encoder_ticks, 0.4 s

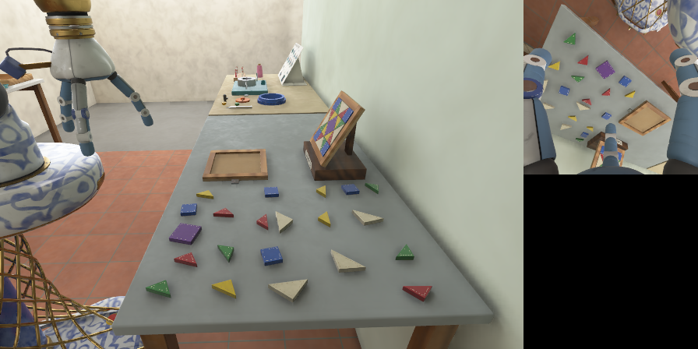R joints 28 -6 2 127 0 60 -117, 326 -131 296, 0 0 -100, 0 100 0, 142, tips 0 -82 147, 71 41 147, -71 41 147. Torso joints 580. Base. Camera 517 -663 470, 16 86 -49, 98 -19 -1
2372,1977,2072,3489,2051,2726,722,142,0,-82,147,71,41,147,-71,41,147,580,0,0,2048

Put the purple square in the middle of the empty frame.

2373,1978,2071,3488,2051,2726,721,142,0,-82,147,71,41,147,-71,41,147,580,35,57,1964
